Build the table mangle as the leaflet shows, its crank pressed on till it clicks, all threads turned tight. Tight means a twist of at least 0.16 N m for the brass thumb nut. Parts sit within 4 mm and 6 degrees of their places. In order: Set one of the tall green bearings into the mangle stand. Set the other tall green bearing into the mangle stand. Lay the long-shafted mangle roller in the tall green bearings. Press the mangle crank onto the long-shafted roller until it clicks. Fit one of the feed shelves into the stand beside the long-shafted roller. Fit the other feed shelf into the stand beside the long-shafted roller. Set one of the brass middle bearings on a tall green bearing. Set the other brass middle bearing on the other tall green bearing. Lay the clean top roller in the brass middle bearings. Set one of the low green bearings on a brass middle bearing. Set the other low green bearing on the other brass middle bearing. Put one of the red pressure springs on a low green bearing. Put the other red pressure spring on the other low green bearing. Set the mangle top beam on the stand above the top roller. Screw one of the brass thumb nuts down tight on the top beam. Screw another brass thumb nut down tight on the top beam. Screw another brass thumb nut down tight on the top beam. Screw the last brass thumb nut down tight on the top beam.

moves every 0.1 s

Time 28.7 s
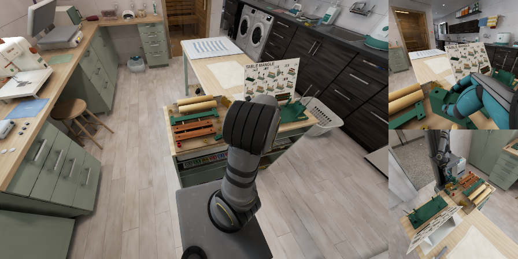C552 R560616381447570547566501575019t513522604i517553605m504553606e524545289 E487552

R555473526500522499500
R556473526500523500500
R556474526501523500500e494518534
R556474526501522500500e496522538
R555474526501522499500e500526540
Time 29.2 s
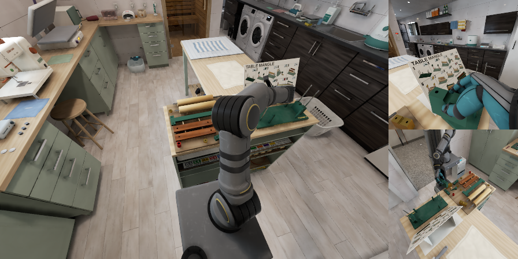C552 R586604393466571562588500547019t512522604i517553605m504553606e521552302 E487552

R553475525500522500500e505529539
R545482521500519500500e508528533
R534491516500514500500t504521493e509524526
R519499510
R508503505
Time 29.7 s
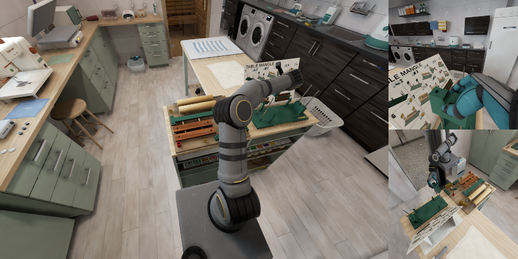C552 R605597402483571569597501523018t513522604i517553605m504553606e525563316 E487552

R501502501501501499500
hold
R499500500
hold
hold
R500500500
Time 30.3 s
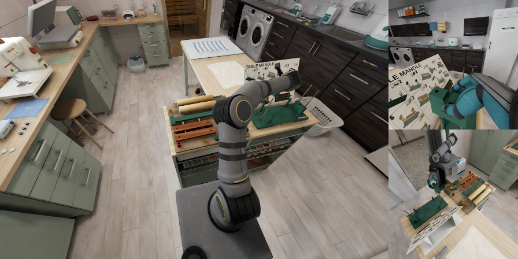C552 R606598403484570569597499523018t514522604i517553605m504553606e525563316 E487552

R500502500
R500504500499499500500
R500505499
R500505499499499499500
R500505500
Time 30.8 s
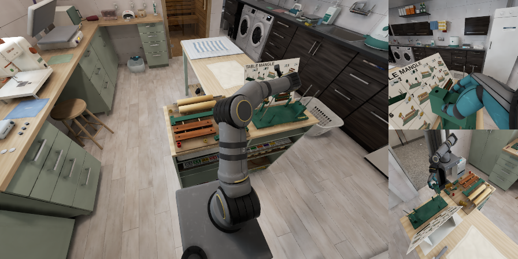C552 R606600403484571569597499523018t514522604i517553605m504553606e525563317 E487552

R500506500
R500506500
R500506500500499500500
R500505500
R500504499
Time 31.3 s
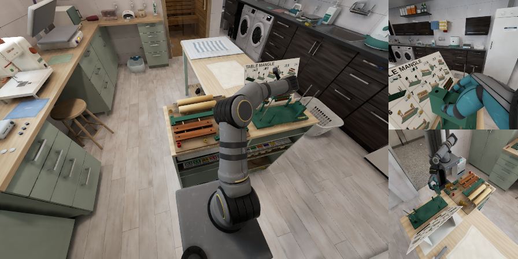C552 R606603403484571568597499524018t514522604i517553605m504553606e525563317 E487552

hold
Rt502521493m500493497
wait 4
R499499500
hold
hold
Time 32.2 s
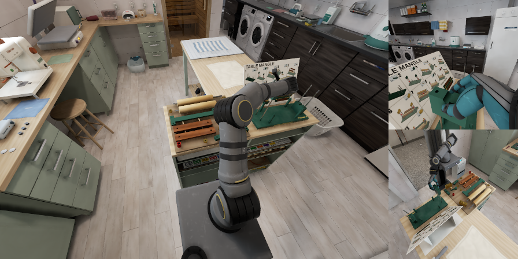C552 R606604403484571568597499524018t513522604i517553605m504553606e525563317 E487552

hold
R500506499
R500512499
R500512499
hold
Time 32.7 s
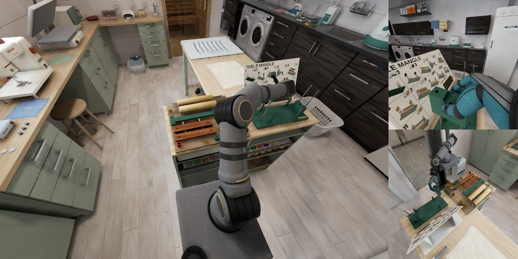C552 R606607402484571568597499524018t513522604i517553605m504553606e525564317 E487552

hold
hold
R500512500
R500526500
R500539500e503510508
R499544500
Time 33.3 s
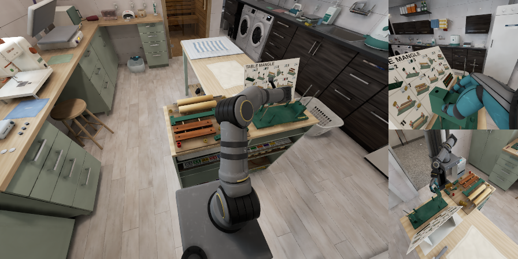C552 R606613403484571568597499524018t513522604i517553605m504553606e526565318 E487552

R500547499
R500548499
R499548500
R499546500
R499541500
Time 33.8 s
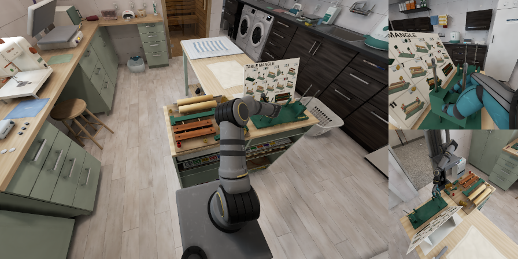C552 R606637403484571568597499524018t513522604i517553605m504553606e528574325 E487552

R500535499
R500527500
R500518500
R499509500
hold
